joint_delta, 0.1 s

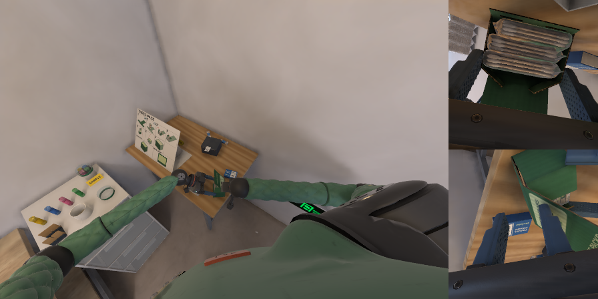R joints 8 51 -53 134 8 -79 89, 487 -199 947, 50 2 -86, 33 92 21, 35. L joints 36 29 -74 98 94 -49 -68, 545 -134 903, -29 -79 -54, 94 -34 0, 86. Torso joints 942. Base. Camera 133 -31 1700, 61 -25 -75, -38 -93 0

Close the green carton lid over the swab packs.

R467536534473546694538501 L500499498499498499499494 B500500500
